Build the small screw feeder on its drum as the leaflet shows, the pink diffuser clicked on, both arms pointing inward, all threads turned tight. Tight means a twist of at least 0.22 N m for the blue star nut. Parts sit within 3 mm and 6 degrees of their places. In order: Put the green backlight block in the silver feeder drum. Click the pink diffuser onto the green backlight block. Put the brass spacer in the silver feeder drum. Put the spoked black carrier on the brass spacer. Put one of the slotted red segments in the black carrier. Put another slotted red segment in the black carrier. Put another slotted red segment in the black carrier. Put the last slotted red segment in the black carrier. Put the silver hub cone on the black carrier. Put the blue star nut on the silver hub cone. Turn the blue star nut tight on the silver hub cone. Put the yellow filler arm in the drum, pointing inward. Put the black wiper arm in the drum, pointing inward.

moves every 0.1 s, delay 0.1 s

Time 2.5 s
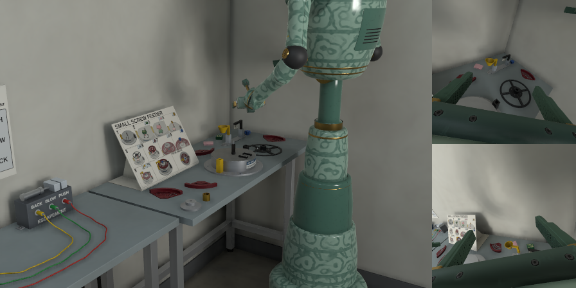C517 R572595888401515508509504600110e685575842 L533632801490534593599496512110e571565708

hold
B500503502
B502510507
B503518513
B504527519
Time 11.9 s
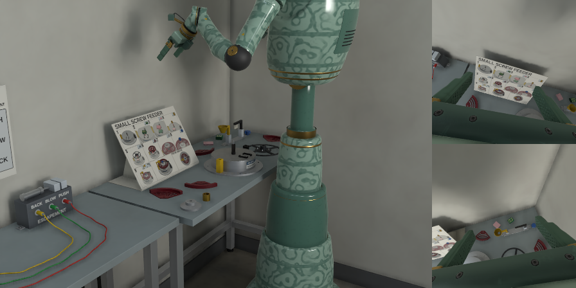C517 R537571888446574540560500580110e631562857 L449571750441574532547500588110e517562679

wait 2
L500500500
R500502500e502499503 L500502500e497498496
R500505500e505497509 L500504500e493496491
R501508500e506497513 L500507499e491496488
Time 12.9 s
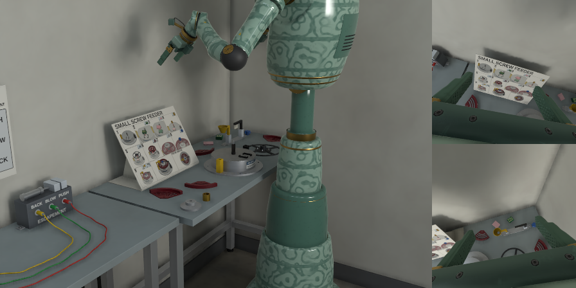C517 R537577888446574540560500580110e634562863 L449577750441574532547500588110e513561673

R501522500e504511509 L500523500e493511492
R500525500e504512508 L500525499e495511493
R500525500e504512507 L501524499e496512493
R500523500e503513506 L501523500e496513495
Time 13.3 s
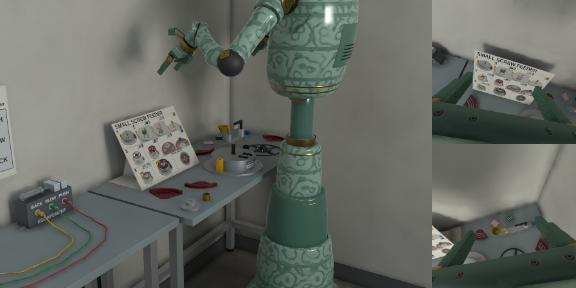C517 R537587888446574540560500580110e636567867 L449587750441574532547500588110e510566670

R501520500e502514505 L500521500e496514496
R501519500e501514505 L500520500e496514497
R500520500e501514505 L500519500e496514497
R500520500e501515504 L500520500e496514497
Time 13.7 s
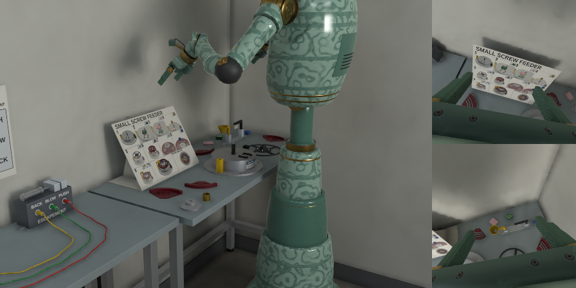C517 R537597888446574540560500580110e637573869 L449597750441574532547500588110e509572668

R500519500e501515504 L500519499e496515497
R500520499e501515505 L500520499e497516497
R500520499e500516504 L501520500e496516498
R501520500e501516504 L500521500e496516498
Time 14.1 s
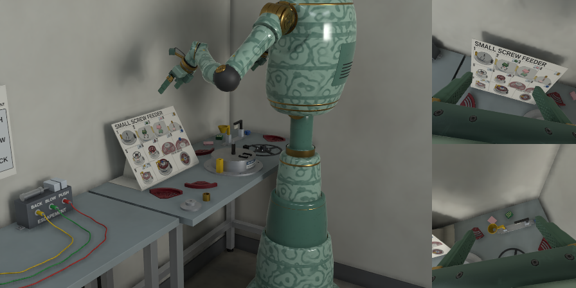C517 R537606888446574540560500580110e637579871 L449606750441574532547500588110e507579667

R501522501e501516504 L500522500e497516498
R500521500e500516504 L500521500e497516498
R500520500e500516504 L501519500e497516498
R500521500e500517504 L501521500e497516498
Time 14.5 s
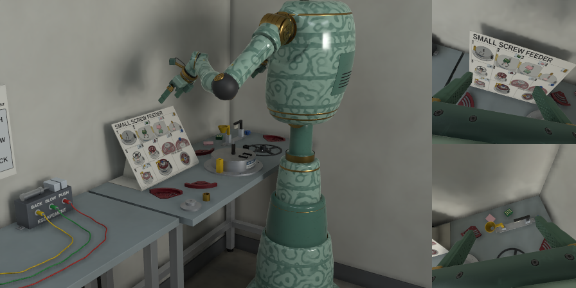C517 R537615888446574540560500580110e637587873 L449615750441574532547500588110e506586666

R500521500e500517504 L500521500e497516498
R500520500e500516504 L500520500e497516499
R500519500e500516503 L500519500e497516499
R501519500e500516503 L500519500e497516499
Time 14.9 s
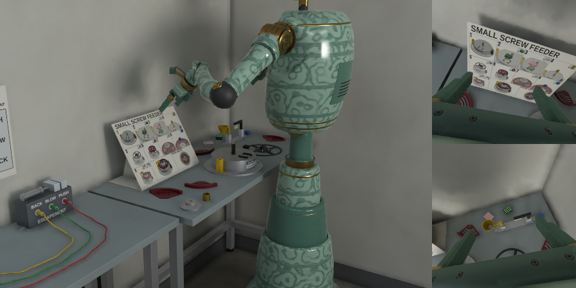C517 R537624888446574540560500580110e638594875 L449624750441574532547500588110e504593665

R501521500e500516503 L500520500e497516498
R500521500e500516504 L500520500e497516498
R500521499e499516504 L500522499e497516498
R500520500e499516504 L501521499500500499500e497516498
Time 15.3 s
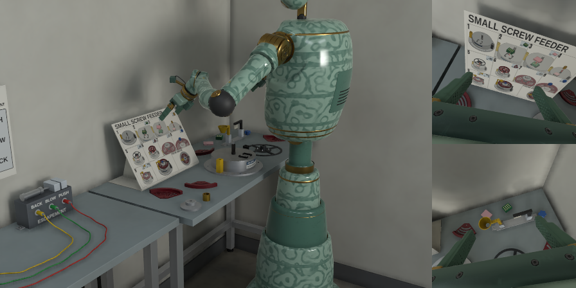C517 R537633888446574540560500580110e638601876 L449633750441574532547500588110e503600665

R500520500e499517504 L501520500e496516499
R501521500e499517504 L500520500e496516499
R501521500e500517504 L500521500e496517499
R500522500e499517504 L500522500e497517499
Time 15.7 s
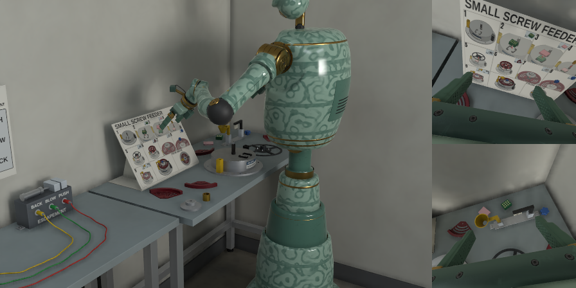C517 R537643888446574540560500580110e638608878 L449643750441575532547500588110e501607664

R500521500e499517504 L500522500e497516499
R500521500e499516504 L500521500e496516499
R500521499e499516504 L500521500e496516499
R500520500e499516504 L500520500e496515499
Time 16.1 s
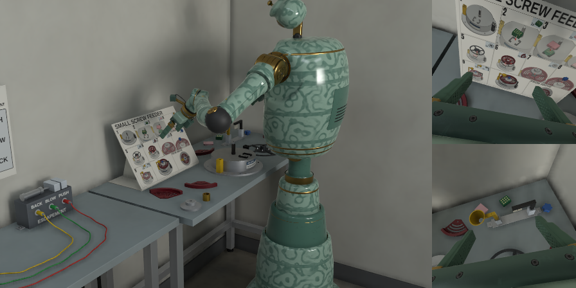C517 R537652888446574540559500580110e637616880 L449652750441575532547500588110e500615663

R501520500e499515504 L500520500e496515498
R501520500e499515505 L501520500e496515499
R500520500e498515505 L501520500e496515499
R500519500e498514505 L500519499e495514499
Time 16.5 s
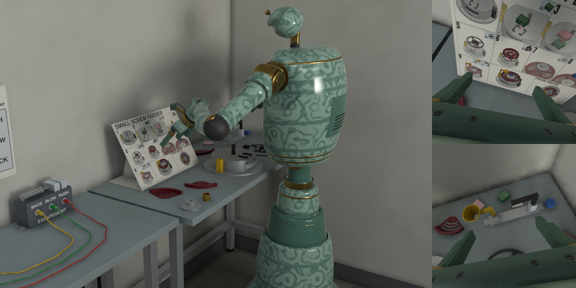C517 R537661888446574540560500580110e637622881 L449661750441575532547500588110e498621663

R500518500e498513506 L500518499e495513498
R500515500e498512506 L500515500e494511499
R500510500e499509505 L500511500e495508499
R501507500e499504503 L500507500e497504499
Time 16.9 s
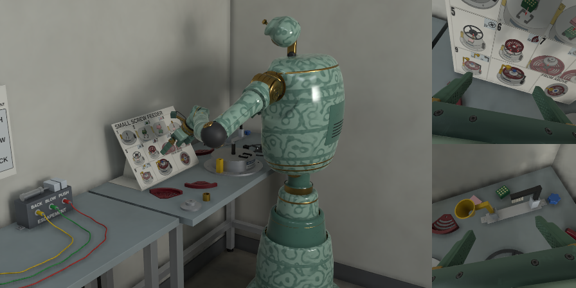C517 R537669888446574540559500580110e637628884 L449669750441575532547500588110e496627662

R501505501e499501502 L501504501e498500499
Re499498502
hold
hold
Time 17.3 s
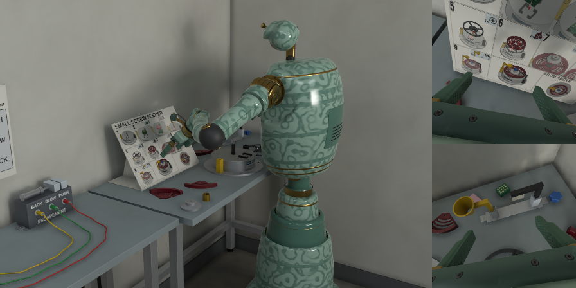C517 R537671887446574540559500580110e636629885 L449671750441574532547500588110e494628662

hold
R501502502 L501501502
R501508502e498498504 L501506502e496497499
R501515503e497500507 L500513502e492499499
R500501502 L500499503e502504500
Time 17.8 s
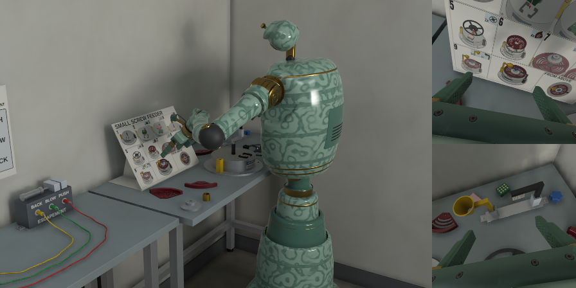C517 R537671887446574540559500580110e636629885 L449672749441574532547499588110e494627662

hold
hold
hold
hold
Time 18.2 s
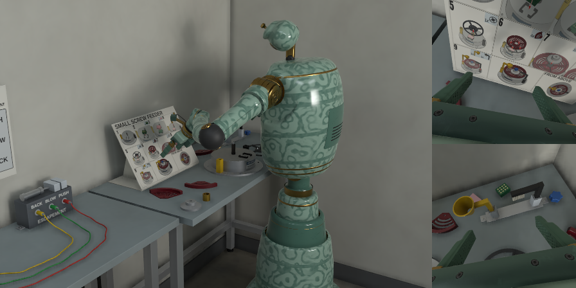C517 R537671887446574540559500580110e636629885 L449672750442575532547499588110e494628662

R500501501
R498501498
R496501495
R496500494
hold
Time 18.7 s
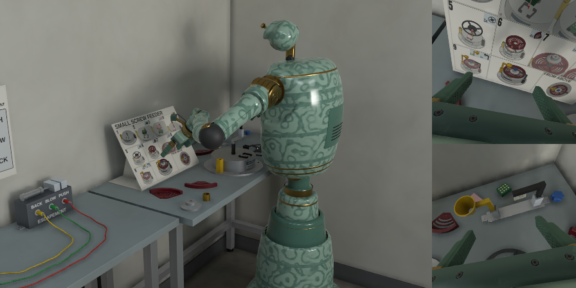C517 R536672886446574540559500580110e635631885 L449672750441575532547500588110e494628662

hold
hold
hold
R496499505499504499460
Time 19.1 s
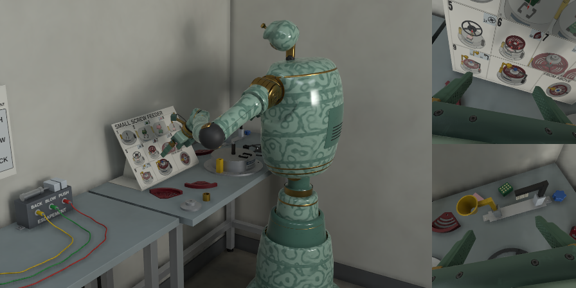C517 R535671885446574540559500580110e634632885 L449671750441575532547500588110e494628662

R491499510497508498460
R486499515495512496463
R483499518495514496500
R481499519494515496500
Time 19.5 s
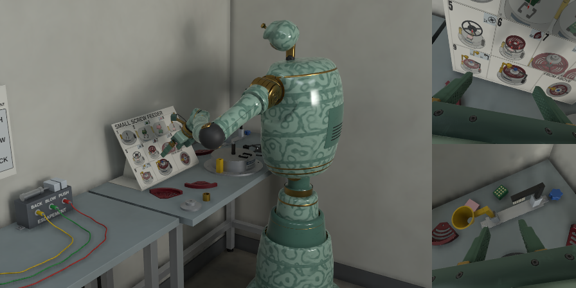C517 R531671890455579542570502571053e627637885 L449671750441575532547500588110e494628662

R481498519494516496500
R481498518494516497500
R482498518493516498500
R482498518493516498500
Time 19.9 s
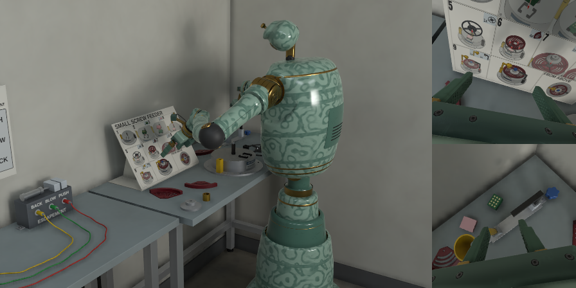C517 R522671899469585543585504553053e610642884 L449672750441575532547500588110e494628662

R482498518493516498500
R481499518493516499500
R482501517494516500500
R483503516494516500500
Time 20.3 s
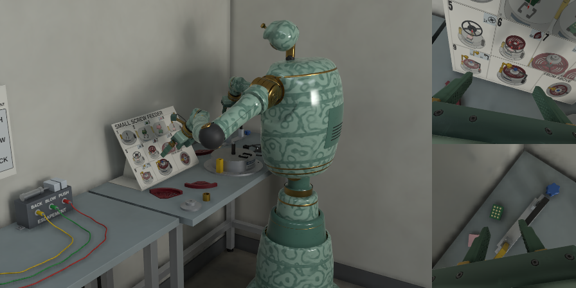C517 R514671907482590539595507530053e595641883 L449672750441575532547500588110e494628662

R483506516493515501500
R484510515493515502500
R486516513494516502500
R489526510494516502500
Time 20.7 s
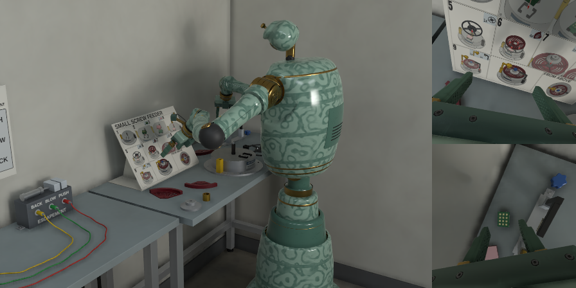C517 R507674914490594532599509505053e582639880 L449672750441575532547500588110e494628662

R492534507495514503500
R496534504496511503500
R499528502498507502500
R500516501
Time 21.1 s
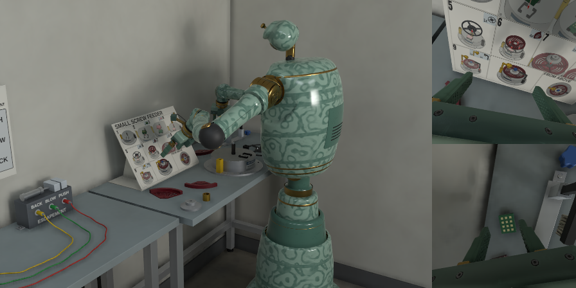C517 R503688916493596526598511485053e575640876 L449672750441575532547500588110e494628662

R501506500500501501500
hold
hold
R500510499
